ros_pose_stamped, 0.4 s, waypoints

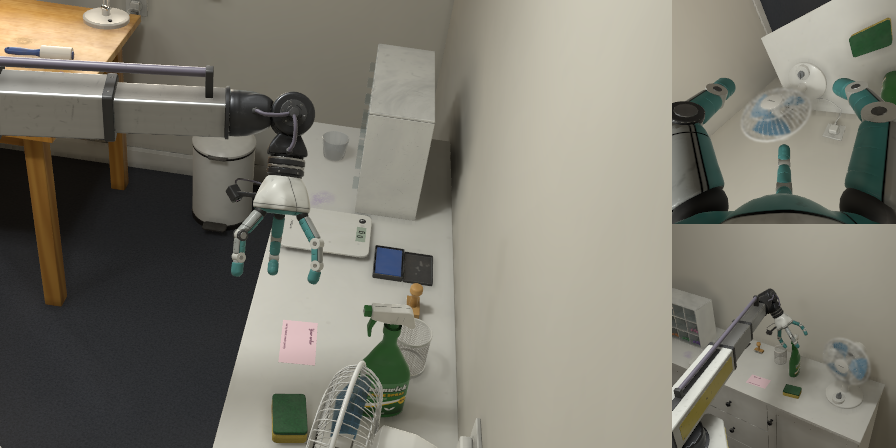R 569 -521 1227, -39 -44 -80, 92 -20 -34, 118, tips 0 -67 147, 58 34 147, -58 34 147. Camera -68 -1303 2077, 56 58 -60, 77 -63 11
pose: {position: {x: 0.5688, y: -0.5208, z: 1.2268}, orientation: {x: 0.710, y: 0.631, z: -0.310, w: 0.037}}
gripper: {position: 0.1178}
thumb: {thumb_x: 0.0000, thumb_y: -0.0670, thumb_z: 0.1470}
index: {index_x: 0.0578, index_y: 0.0337, index_z: 0.1469}
middle: {middle_x: -0.0577, middle_y: 0.0337, middle_z: 0.1469}

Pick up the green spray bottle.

pose: {position: {x: 0.6426, y: -0.5356, z: 1.2412}, orientation: {x: 0.782, y: 0.513, z: -0.335, w: 0.112}}
gripper: {position: 0.1181}
thumb: {thumb_x: 0.0000, thumb_y: -0.0671, thumb_z: 0.1470}
index: {index_x: 0.0580, index_y: 0.0340, index_z: 0.1469}
middle: {middle_x: -0.0580, middle_y: 0.0339, middle_z: 0.1469}
